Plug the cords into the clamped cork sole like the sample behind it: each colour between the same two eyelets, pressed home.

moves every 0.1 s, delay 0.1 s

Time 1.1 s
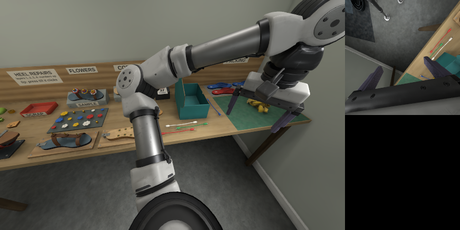C543 R556561306502600505418499557110e475540318

hold
R500498500
R500492500e500492500
R500484500e500484500
R500477500e500478500
R500473500e501476499
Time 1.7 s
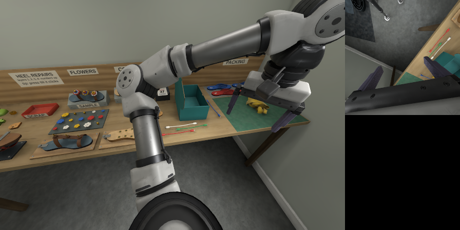C543 R556560306502600505418499557110e475540318

R500475500e501476499
R500478500e500478500
R500479500e500478500
R500479500e500479500
R500479500e500479500
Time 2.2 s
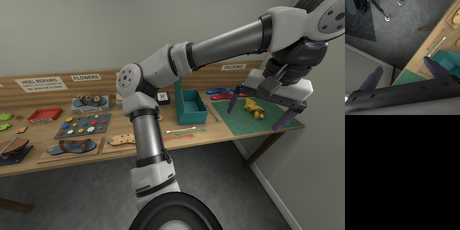C543 R556559306502600505418499557110e475540318

R500480500e500479500
R500479500e500479500
R500481500e499480500
R500485500e499483501
Re499490502
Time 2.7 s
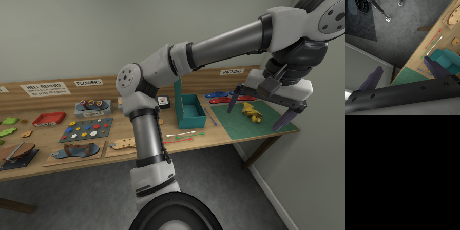C543 R556559306502600505418499557110e475540318

hold
hold
hold
hold
hold
B500499500
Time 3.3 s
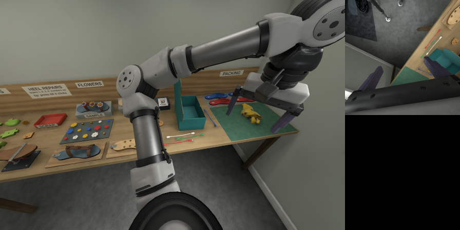C543 R556561306502600505418499557110e475540319

B500497500
B500494500
B501492500
B501491500
B501490500
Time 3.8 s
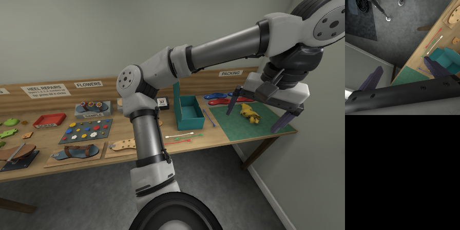C543 R556561306502600505418499557110e474540319

B501490500
B501491500
B500492500
B500494500
B500496500
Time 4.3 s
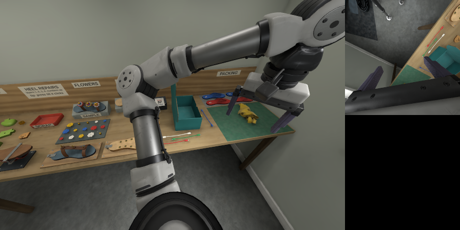C543 R556561306502600505418499557110e474540319

hold
hold
hold
hold
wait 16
B502499501
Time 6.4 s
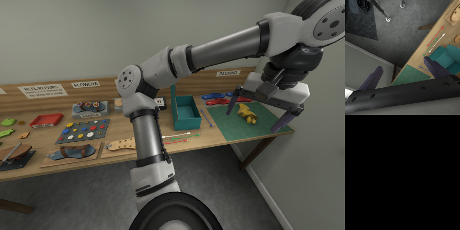C543 R556561306502600505418499557110e475540319

B509496506
B522492514
B536486522
B548482529
B555479534
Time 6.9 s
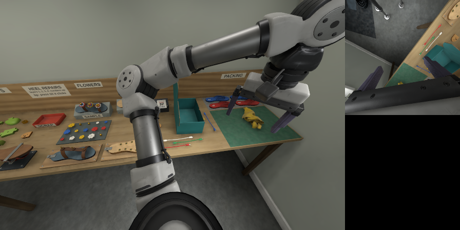C543 R556561306502600505418499557110e475540317

B559478537
B558479536
B554481533
B545483528
B533487522
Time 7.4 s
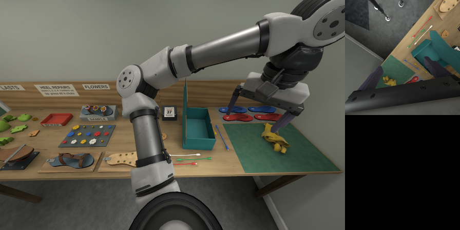C543 R556561306502600504418499557110e475540316

B520492513
hold
hold
hold
hold
